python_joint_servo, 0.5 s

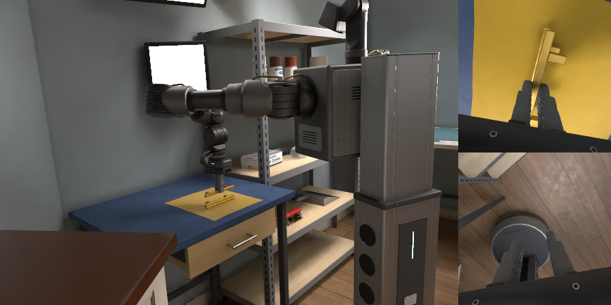R joints 110 31 -115 127 -68 6 3, 425 -215 922, 0 0 -100, 0 -100 0, 32. L joints 96 57 -113 128 -74 -8 91, 390 354 842, 0 0 -100, 93 37 0, 10. Torso joints 699. Base. Camera -815 782 1234, 91 -36 -19, -38 -92 -6
right.servo_j([1.928, 0.549, -2.011, 2.224, -1.191, 0.096, 0.056])
right.gripper.move(0.032)
left.servo_j([1.670, 0.988, -1.966, 2.231, -1.285, -0.144, 1.596])
left.gripper.move(0.010)
torso.move(0.699)
base.move(0.000, 0.000, 0.000)

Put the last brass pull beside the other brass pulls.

right.servo_j([1.928, 0.549, -2.010, 2.225, -1.191, 0.096, 0.057])
left.servo_j([1.611, 0.982, -1.974, 2.199, -1.249, -0.195, 1.564])
left.gripper.move(0.000)
